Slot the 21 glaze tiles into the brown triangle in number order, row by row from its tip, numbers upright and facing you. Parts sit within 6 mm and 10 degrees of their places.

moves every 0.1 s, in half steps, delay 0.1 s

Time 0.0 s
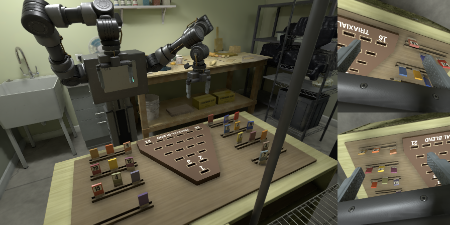C528 R444560434500600500588500547110e381493437 L536591472500600500588500547110e548510532

hold
R500496500 L500494500
R500484500e500484500 L500484500e500484500
R500466500e500466500 L500466500e500466500
R499450501e499452501 L499450501e500452500
R499440501e500448506 L499440501e496448501
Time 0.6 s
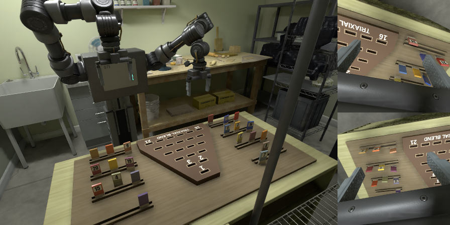C528 R444556434500600500588500547110e381490437 L537586472500600500588500547110e548507532

R499444501e500450506 L499444501e499450501
R500450500e500452503 L500450500e500452500
R500456500e500454500 L500456500e500454500
R501456499e500456500 L500456497e500454500
R500458500e500458497 L499458499e501456499
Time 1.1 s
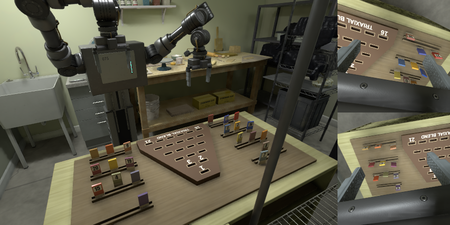C528 R444543434500600500588500547110e381478438 L537573472500600500588500547110e548495533

R499458501e499456496 L500458500e501456499
R499468501e497460491 L499468501e504460499
R500482500e499476493 L499482501
L500496500
hold
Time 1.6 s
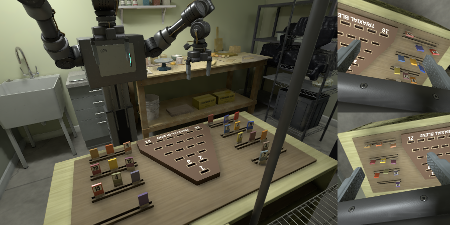C528 R443535434500600500588500547110e381469437 L536566472500600500588500547110e548486532

hold
hold
hold
B500500502
B500500509
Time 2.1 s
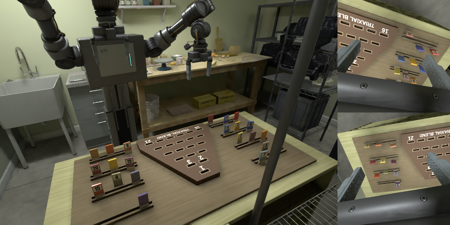C528 R444535434500600500588500547110e381469437 L536566472500600500588500547110e548486532

R500500500 B500500521
L503500503 B500500534
B500500544
B500500554
R504498504 B500500563
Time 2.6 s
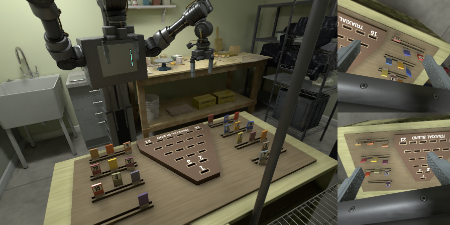C528 R455536438500600500583500556110e390469435 L543566486500600500583500556110e549486544

L500498503 B500500569
B500500575
R499500501 B500500578
L500500503 B500500582
B500500582
